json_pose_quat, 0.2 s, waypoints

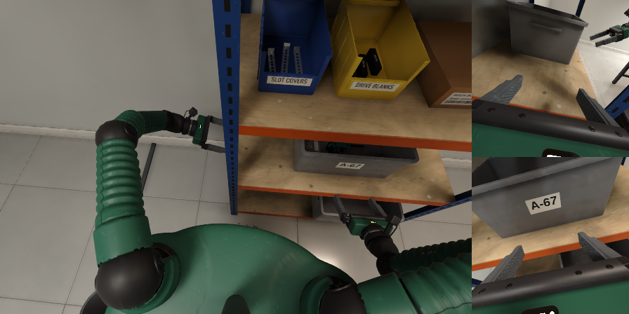R 391 -356 95, 82 7 -57, 8 -100 0, 110. L 574 119 84, 8 -93 -36, -100 -8 0, 110. Base. Head 10 63. Camera 95 10 884, 45 8 -89, 17 -98 0
{"right": {"position": [0.391, -0.356, 0.095], "rotation": [0.020, -0.885, -0.036, -0.463], "gripper": 0.110}, "left": {"position": [0.574, 0.119, 0.084], "rotation": [0.383, 0.607, -0.558, 0.416], "gripper": 0.110}, "base": [0.000, 0.000, 0.000], "head": [0.174, 1.100]}

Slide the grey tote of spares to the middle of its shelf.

{"done": true}
